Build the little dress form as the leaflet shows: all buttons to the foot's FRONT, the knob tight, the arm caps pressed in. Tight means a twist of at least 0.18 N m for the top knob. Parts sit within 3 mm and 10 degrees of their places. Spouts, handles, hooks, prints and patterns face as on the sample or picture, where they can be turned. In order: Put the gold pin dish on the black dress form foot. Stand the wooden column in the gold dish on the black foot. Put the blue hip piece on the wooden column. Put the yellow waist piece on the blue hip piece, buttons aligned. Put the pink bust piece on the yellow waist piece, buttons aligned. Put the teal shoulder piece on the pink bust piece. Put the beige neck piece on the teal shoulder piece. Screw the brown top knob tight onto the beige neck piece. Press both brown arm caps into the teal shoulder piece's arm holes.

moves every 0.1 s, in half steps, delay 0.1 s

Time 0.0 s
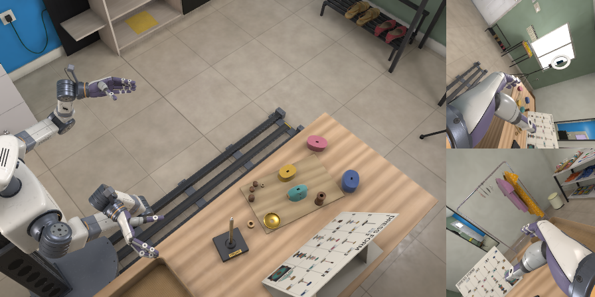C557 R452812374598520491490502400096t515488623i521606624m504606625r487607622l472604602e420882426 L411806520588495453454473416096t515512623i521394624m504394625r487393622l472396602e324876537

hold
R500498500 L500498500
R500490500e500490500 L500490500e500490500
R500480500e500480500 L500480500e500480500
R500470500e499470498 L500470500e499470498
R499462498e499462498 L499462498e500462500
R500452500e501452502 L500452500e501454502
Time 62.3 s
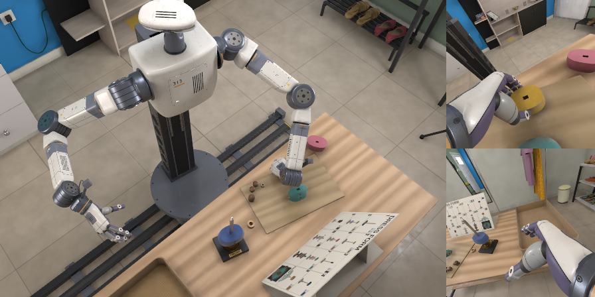C557 R417845401574564522529500404096t515488623i521606624m504606625r487607622l472604602e345821490 L576900481529594518553500415049t515484624i521418626m504420626r488427622l472424609e585812515

L470442490500470500500
L462454489500464500500
L459460488500460500500
L458462486500460500500
L460462485500460500500e508488509
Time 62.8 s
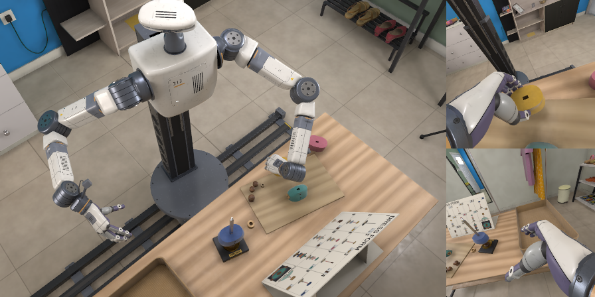C557 R417845401574564522529500404096t515488623i521606624m504606625r487607622l472604602e345821490 L567888478522594526577499436049t515484624i521418626m504420626r488427622l472424609e588809518

L463464486501460502500e509486511
L464464485501460502500
L464464485500460500500
L466464484500460500500
L469466484500460500500
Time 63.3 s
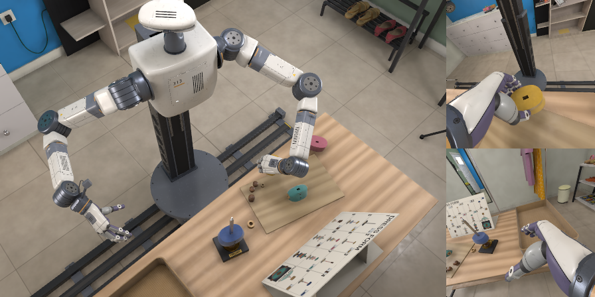C557 R417845401574564522529500404096t515488623i521606624m504606625r487607622l472604602e345821490 L557878475511594532595500468049t515484624i521418626m504420626r488427622l472424609e590806521

L469468482500460500500
L471466481500460500500
L473468479501460502500e511486517
L473468479501460502500
L474468478500460500500
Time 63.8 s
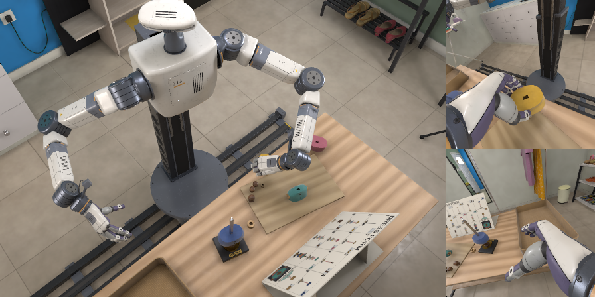C557 R417845401574564522529500404096t515488623i521606624m504606625r487607622l472604602e345821490 L549869470499594535600500504049t515484624i521418626m504420626r488427622l472424609e593804526

L475466476498460501500
L477468475498460501500
L477468475500460500500
L480468472500460500500
L481468470500460500500
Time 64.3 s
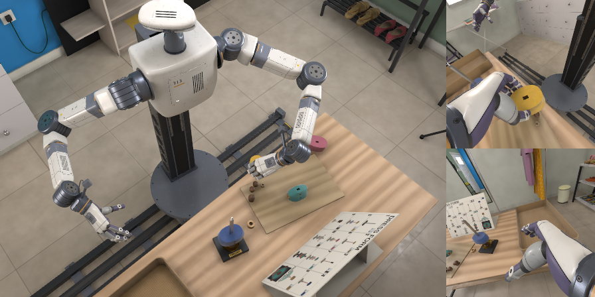C557 R417845401574564522529500404096t515488623i521606624m504606625r487607622l472604602e345821490 L542861463486594532592500539049t515484624i521418626m504420626r488427622l472424609e595802530

L481470470500460500500e508484512
L482470469500462500500e507480507
L484470467498460501500e506482506
L485470465498460501500
L486470464500460500500
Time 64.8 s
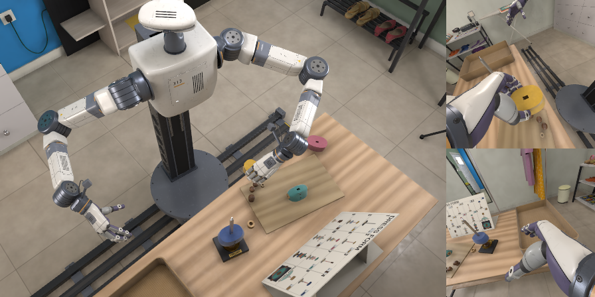C557 R417845401574564522529500404096t515488623i521606624m504606625r487607622l472604602e345821490 L537853454476594524572500569049t515484624i521418626m504420626r488427622l472424609e596798532

L485470462500460500500
L487470461500460500500
L489470460500460500500
L489470460500460500500
L490470459498460501500e499470484
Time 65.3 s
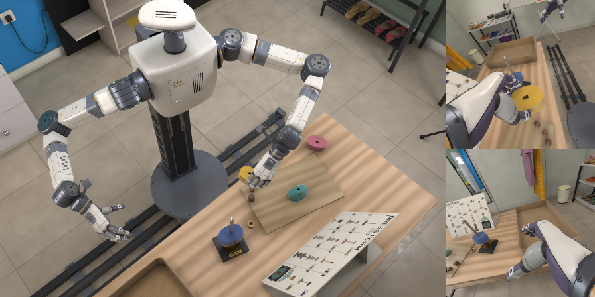C557 R417845401574564522529500404096t515488623i521606624m504606625r487607622l472604602e345821490 L534845443469594515543500590049t515484624i521418626m504420626r488427622l472424609e597792530

L489470457498460501500
L490472454500460500500
L490472454500460500500
L492470453500458500500
L491470452500458500500
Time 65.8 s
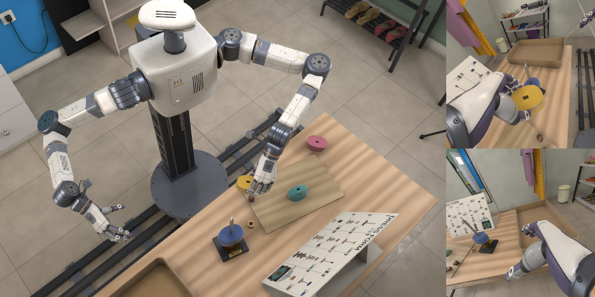C557 R417845401574564522529500404096t515488623i521606624m504606625r487607622l472604602e345821490 L531838431466594502508501600049t515484624i521418626m504420626r488427622l472424609e595786523

L486472448500460500500
L479476440498460501500
L469484437498460501500
L455494434500462500500e455498422
L447500432500466500500e444500415
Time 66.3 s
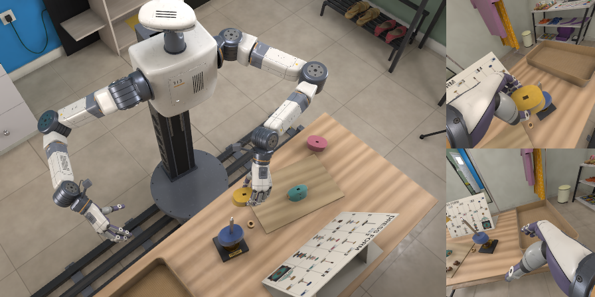C557 R417845401573564522529500404096t515488623i521606624m504606625r487607622l472604602e345821490 L525833415467594490473501596049t515484624i521418626m504420626r488427622l472424609e588785508

L450504440500474500500e447504427
L461508454500480500500e457508447
L475512468e466508462
L483512477500496500500e479508478
L491510489e487506487
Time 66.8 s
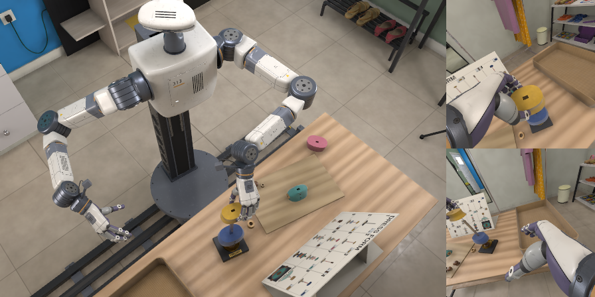C557 R417845401574564522529500404096t515488623i521606624m504606625r487607622l472604602e345821490 L515835403469594485459501591049t515484624i521418626m504420626r488427622l472424609e577786494

Lt503470493i499520497m501512497e494502494
L500500500
hold
hold
hold
hold
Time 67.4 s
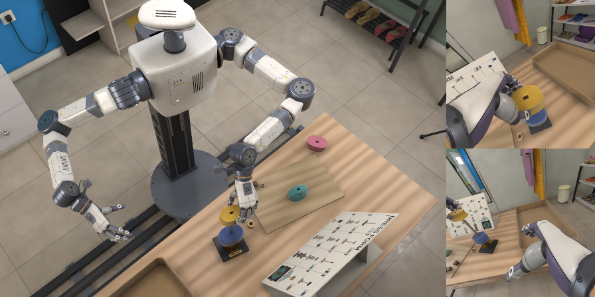C557 R417845401574564522529500404096t515488623i521606624m504606625r487607622l472604602e345820490 L515835403469594485459501591049t515484624i521419626m504420625r488427622l472424609e577786494

L502502499500498500500
L502506496499496498500
L501510497
L500510500
L500510500
L500512500
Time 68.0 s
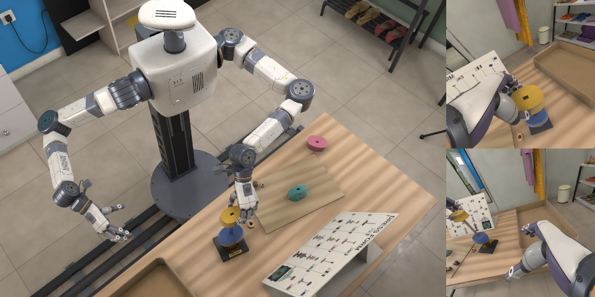C557 R417845401574564522529500404096t515488623i521606624m504606625r487607622l472604602e345820490 L515837402470594484457501590049t515484624i521419626m504420625r488427622l472424609e576788494

L500512500
L500510500
L500510500
L500512500
L500512500
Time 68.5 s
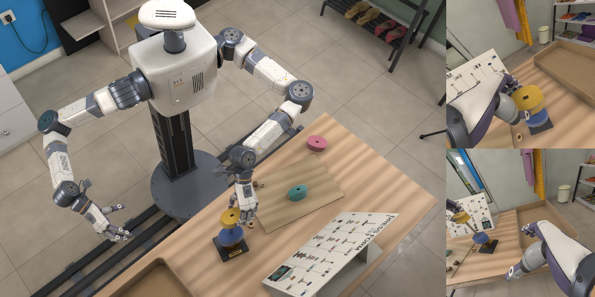C557 R417845401574564522529500404096t515488623i521606624m504606625r487607622l472604602e345820490 L515841402470594484457501590049t515484624i521419626m504420625r488427622l472424609e576790494

L500512500
hold
hold
hold
L500518500e499502498
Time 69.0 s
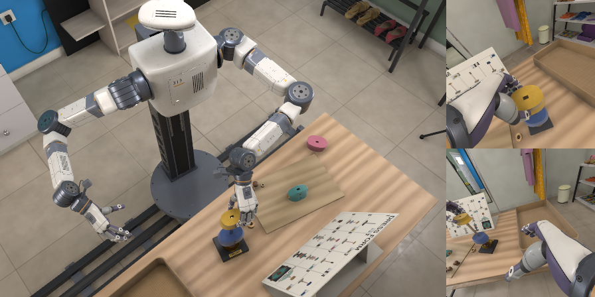C557 R417845401574564522529500404096t515488623i521606624m504606625r487607622l472604602e345820490 L515842402470594484457501590049t515484624i521419626m504420625r488427622l472424609e576791494

L500538500
L500562500
L500576500
L501586502e486548500
L500586500e486542500
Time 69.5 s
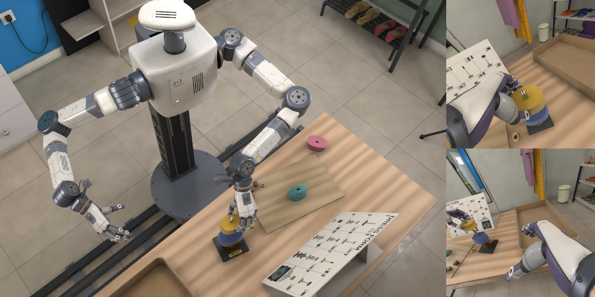C557 R417845401573564522529500404096t515488623i521606624m504606625r487607622l472604602e345821490 L515859402470594485457501590050t515484624i521419626m504420625r488427622l472424609e574799494

L500578500
L498566501
L500546500
L500528500
L501514502
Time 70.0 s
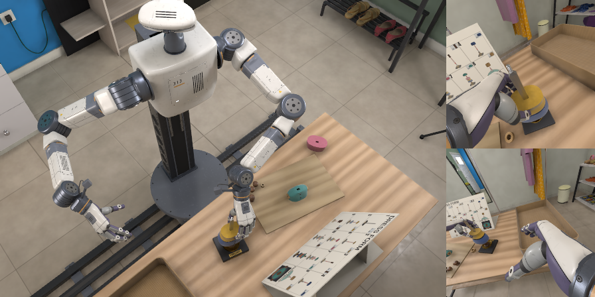C557 R417845401574564522529500404096t515488623i521606624m504606625r487607622l472604602e345821490 L515874402470594484457501590050t515484624i521419626m504421625r488427622l472424609e571808494

hold
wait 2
L500500500502500499500t501484497i499510499m500506498
L500502500t501500500i500501500m500501500
Lt500502500i500498500m500498500r500498500l500498500
L504500502t500504500i500496500m500496500r500495500l500495500
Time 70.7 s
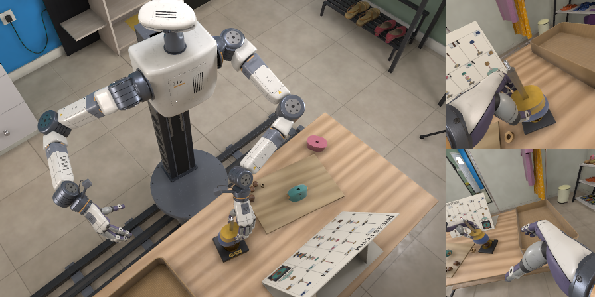C557 R417845401574564522529500404096t515488623i521606624m504606625r487607622l472604602e345821490 L515875402470594485457501590052t516486624i521418626m504420625r488427622l472424609e570808494

L518492510t500512500i500490500m500490500r500485500l500487500
L540480518t500513500i500487500m500488500r500484500l501486500
L560466528t500508500i500494500m500493500e550466537
L574458534i500501500m500498500l501498500e556462547
L563464531m500501500l500498500e547466544
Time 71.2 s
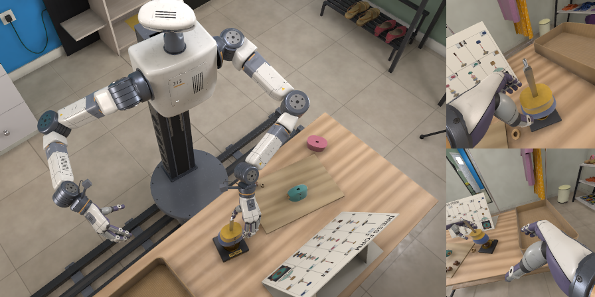C557 R417845401574564522529500404096t515488623i521606624m504606625r487607622l472604602e345821490 L524870407470594485457501590077t515499625i521406626m504408625r487409622l473409608e579803501

L544472522t500499500
L524486511
hold
hold
hold
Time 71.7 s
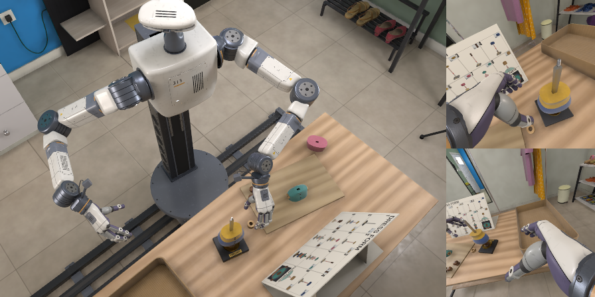C557 R417845401574564522529500404096t515488623i521606624m504606625r487607622l472604602e345820490 L533865410470594485457501590075t515498625i521408626m504409626r487409622l473409609e584799506

hold
L500498500t500506500i500494500m500494500r500493500l499493497
L500494500
hold
hold
hold
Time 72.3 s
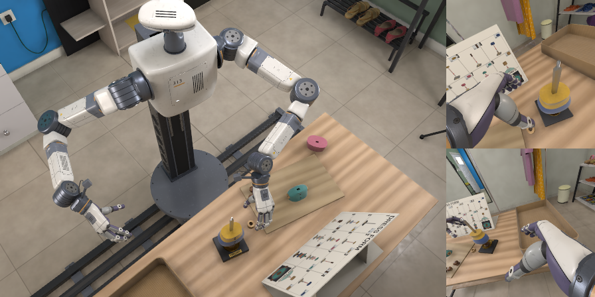C557 R417845401574564522529500404096t515488623i521606624m504606625r487607622l472604602e345820490 L533864411470594485457501590087t515504624i521402626m504403626r487402622l472404607e584799506

hold
L497500499498500501500
L493498497498498504500
L485496495496496505500e496516500
L477492491494496506500e493526500
L471488488492494510500e489536502
L470484486491492513500e486544504
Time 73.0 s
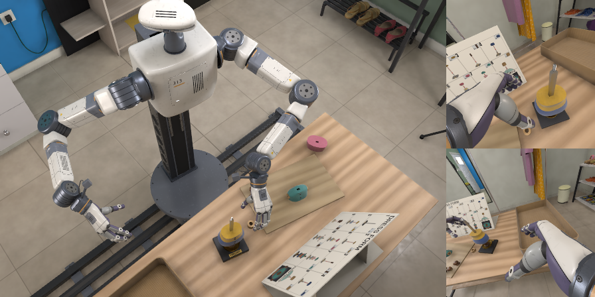C557 R417845401574564522529500404096t515488623i521606624m504606625r487607622l472604602e345821490 L529863409467592481455502589087t515504624i521402626m504403626r487402622l472404607e583804506

L469480484488488515500e483552506
L472478482486486516500e478562509
L479474482486480519500e475566513
L491472482485476521500e471572518
L505470485483470522500e466578524
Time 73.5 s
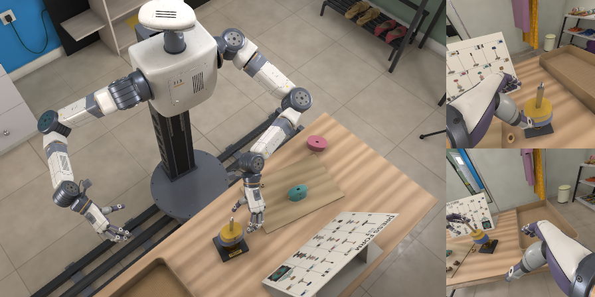C557 R417845401574564522529500404096t515488623i521606624m504606625r487607622l472604602e345821490 L522857404458584466443504582087t515504624i521402626m504403626r487402622l472404607e577820509

L524472489484464524500e461580532
L544478495484456527500e456582540
L566488503486450526500e452580544
L590498514487446525500e447578550
L610512532490440525500e444576557
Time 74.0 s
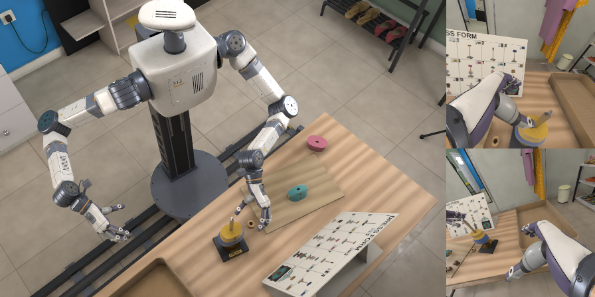C557 R417845401574564522529500404096t515488623i521606624m504606625r487607622l472604602e345821490 L533850402459568439416498555087t515504624i521402626m504403626r487402622l472404607e565840519

L628530552494436525500e441572564
L642546574497430521500e437566569
L647558596502428518500e434558571
L647572623505426516500e433552573
L641580647509424514500e432544576
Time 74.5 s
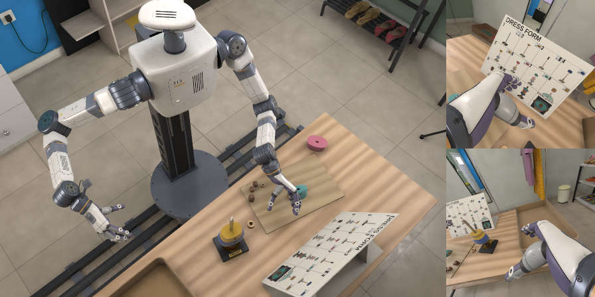C557 R417845401574564522529500404096t515488623i521606624m504606625r487607622l472604602e345821490 L570860420489560421402480498087t515504625i521402626m504403626r487402622l472404607e549857537

L631584668511426510500e432536576
L616582682515428505500e436528574
L598576691517432501500e440520569
L581566695519436500500e442512565
L563554692519440497500e446506560
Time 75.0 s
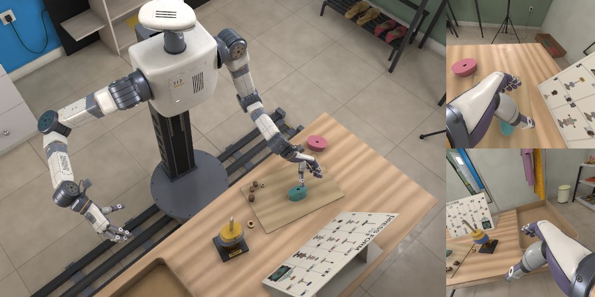C557 R417845401574564522529500404096t515488623i521606624m504606625r487607622l472604602e345821490 L602881467533569436424479438087t515504625i521402626m504403626r487402622l472404607e533863557

L547544686520446494500e452504554
L532532667518454495500e459502547
L521522645517460494500e466498540
L513514622516466495500e473496532
L507508593511476495500e479496523
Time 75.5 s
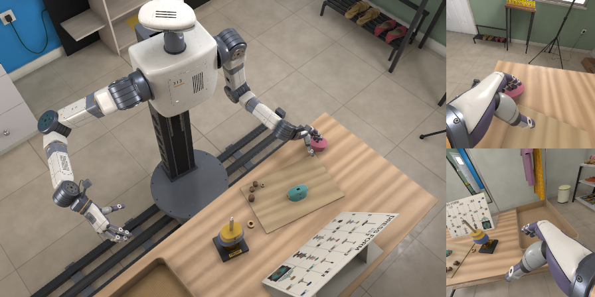C557 R417845401574564522529500404096t515488623i521606624m504606625r487607622l472604602e345821490 L613891513558575468458494410087t515504625i521402626m504403626r487402622l472404607e523863570

L505504563508484497500
L503502534506490498500
L500500512
hold
hold
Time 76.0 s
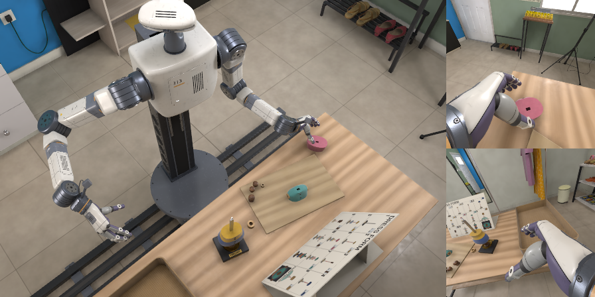C557 R417845401574564522529500404096t515488623i521606624m504606625r487607622l472604602e345821490 L614891525562576479468500405087t515504625i521402626m504403626r487402622l472404607e521863572

L501504497
L505518497e514498508
L514534496499500498500e529494515
L518546495e528496506
L520554494e519500493
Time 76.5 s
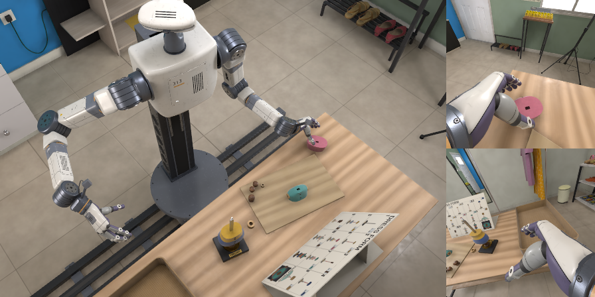C557 R417845401574564522529500404096t515488623i521606624m504606625r487607622l472604602e345821490 L616896524562575479468500405087t515504625i521402626m504403626r487402622l472404607e525862574

L519552493
L516546492
L511536495
L508528497
hold
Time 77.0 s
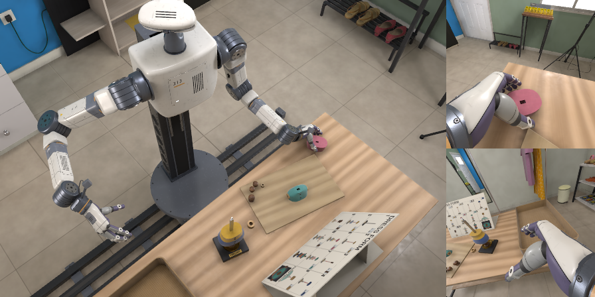C557 R417845401574564522529500404096t515488623i521606624m504606625r487607622l472604602e345821490 L620908523562575478468500405087t515504625i521402626m504403626r487402622l472404607e527863570

L502504499
hold
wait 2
Lt500489500i500511500m500511500r500511500l500512503
Lm500512500l500512503
Lt500490500i500509500m500511500r500511500l500512501
